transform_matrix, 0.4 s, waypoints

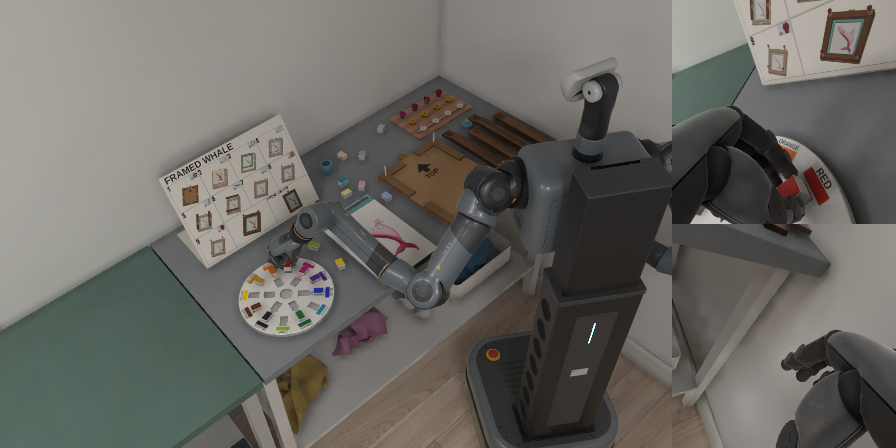R 291 -172 729, 1 1 -100, 92 -39 1, 96, tips 17 -13 122, 29 106 123, 6 107 125, -18 107 121. L 197 749 841, -1 0 -100, -17 -99 0, 15, tips 17 -31 124, 25 -62 124, 6 -62 125, -13 -42 56. Base. Camera -1047 619 2252, 69 -1 -72, -12 -99 -10
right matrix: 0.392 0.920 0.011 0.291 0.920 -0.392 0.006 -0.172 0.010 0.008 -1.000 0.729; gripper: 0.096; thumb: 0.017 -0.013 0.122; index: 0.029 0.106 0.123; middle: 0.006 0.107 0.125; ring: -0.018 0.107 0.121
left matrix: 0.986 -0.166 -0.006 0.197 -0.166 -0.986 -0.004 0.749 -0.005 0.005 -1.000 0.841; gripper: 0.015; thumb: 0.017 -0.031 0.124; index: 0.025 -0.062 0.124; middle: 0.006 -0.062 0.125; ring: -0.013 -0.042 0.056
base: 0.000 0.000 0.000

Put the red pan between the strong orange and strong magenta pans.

right matrix: 0.392 0.920 0.011 0.291 0.920 -0.392 0.006 -0.171 0.010 0.008 -1.000 0.729
left matrix: 0.988 -0.154 -0.006 0.196 -0.154 -0.988 -0.008 0.749 -0.005 0.008 -1.000 0.834; gripper: 0.000; thumb: 0.018 -0.047 0.119; index: 0.024 -0.055 0.122; middle: 0.006 -0.054 0.122; ring: -0.013 -0.042 0.057
base: 0.000 0.000 0.001
